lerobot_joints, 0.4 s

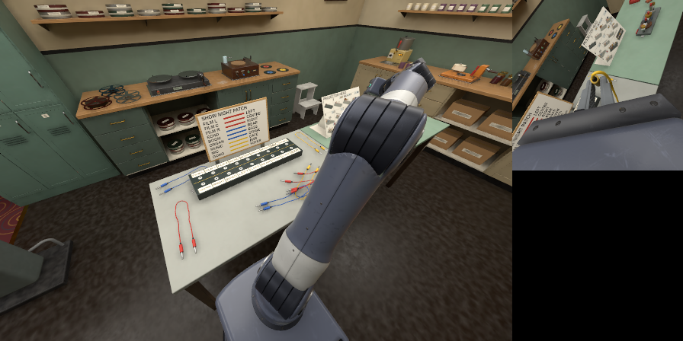R joints 74 30 57 38 44 -29, 338 -608 501, 62 -61 -49, -77 -59 -24, 13. Torso joints 584. Base. Head -31 45. Camera 9 109 762, 60 -37 -71, -52 -85 0
{"j1.pos": 73.5, "j2.pos": 29.7, "j3.pos": 56.6, "j4.pos": 38.0, "j5.pos": 43.6, "j6.pos": -29.0, "grip.pos": 11, "t1.pos": 583.6, "forward.pos": 0.0, "left.pos": 0.0, "turn_left.pos": 0.0, "pan.pos": -31.4, "tilt.pos": 45.1}

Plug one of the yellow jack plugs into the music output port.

{"j1.pos": 73.5, "j2.pos": 29.6, "j3.pos": 56.6, "j4.pos": 38.0, "j5.pos": 43.5, "j6.pos": -29.0, "grip.pos": 0, "t1.pos": 583.6, "forward.pos": 0.0, "left.pos": 0.0, "turn_left.pos": 0.0, "pan.pos": -31.4, "tilt.pos": 45.1}
